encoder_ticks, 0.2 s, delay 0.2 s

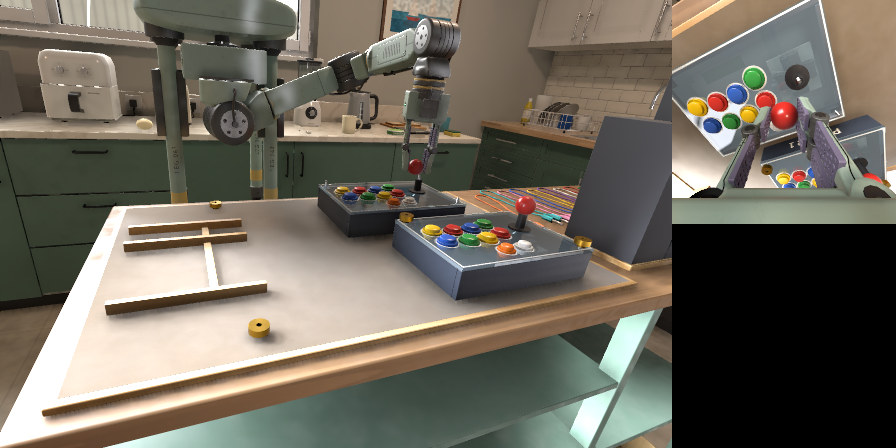R joints -98 112 79 95 66 98 -158, 568 357 141, 1 -1 -100, 40 92 0, 32. Torso joints 608. Base. Camera 1231 -119 305, -85 38 -38, 38 92 8
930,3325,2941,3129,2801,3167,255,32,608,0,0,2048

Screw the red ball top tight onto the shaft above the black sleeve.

896,3328,2952,3102,2803,3174,234,22,608,0,0,2048
